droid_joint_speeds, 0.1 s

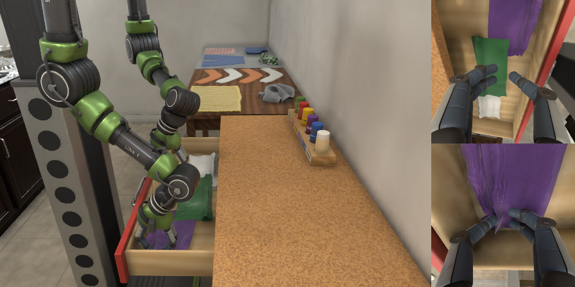R joints 13 -15 69 -9 -96 -11, 184 -265 733, -6 0 -100, 100 0 -6, 18, tips 0 -18 145, 12 17 146, -12 17 147. L joints -59 -5 85 29 -98 58, 205 -65 853, 11 0 -99, -99 0 -11, 19, tips 0 19 145, 12 -17 146, -12 -17 146. Torso joints 815. Base. Camera 382 -890 1369, -5 89 -45, 100 4 -2

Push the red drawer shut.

[-0.01, -0.19, 0.38, 0.02, -0.12, -0.02, 0.86, 0.000, 0.000, 0.000, 0.000, 0.000, 0.000, 0.000, 0.000, 0.000, 0.00, 0.00, 0.00, 0.00, 0.00, 0.00, 0.85, 0.000, 0.000, 0.000, 0.000, 0.000, 0.000, 0.000, 0.000, 0.000, 0.000, 0.000, 0.000, 0.00]
